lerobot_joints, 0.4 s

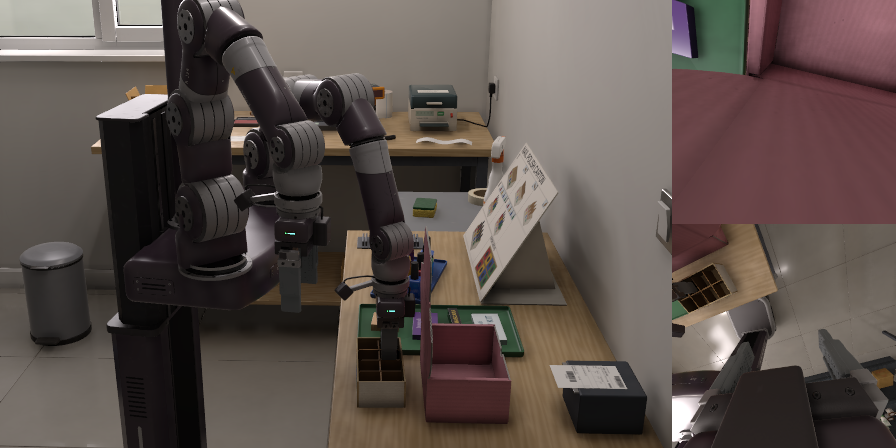R joints 41 -8 15 123 0 50 -41, 258 -360 290, 0 0 -100, 0 -100 0, 94. L joints -42 38 30 88 0 24 53, 355 -80 46, -1 0 -100, 19 -98 -1, 27. Torso joints 768. Base. Camera 558 -1494 821, -20 92 -34, 98 21 -1
{"right_j1.pos": 40.6, "right_j2.pos": -8.0, "right_j3.pos": 14.8, "right_j4.pos": 123.3, "right_j5.pos": -0.1, "right_j6.pos": 49.9, "right_j7.pos": -40.6, "right_grip.pos": 100, "left_j1.pos": -42.2, "left_j2.pos": 38.3, "left_j3.pos": 29.7, "left_j4.pos": 88.2, "left_j5.pos": 0.5, "left_j6.pos": 24.2, "left_j7.pos": 53.0, "left_grip.pos": 29, "t1.pos": 768.2, "forward.pos": 0.0, "left.pos": 0.0, "turn_left.pos": 0.0}

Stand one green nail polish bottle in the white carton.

{"right_j1.pos": 40.6, "right_j2.pos": -8.0, "right_j3.pos": 14.8, "right_j4.pos": 123.4, "right_j5.pos": -0.1, "right_j6.pos": 49.8, "right_j7.pos": -40.6, "right_grip.pos": 100, "left_j1.pos": -42.3, "left_j2.pos": 36.3, "left_j3.pos": 29.2, "left_j4.pos": 89.3, "left_j5.pos": 0.2, "left_j6.pos": 25.5, "left_j7.pos": 53.2, "left_grip.pos": 32, "t1.pos": 768.3, "forward.pos": 0.0, "left.pos": 0.0, "turn_left.pos": 0.0}
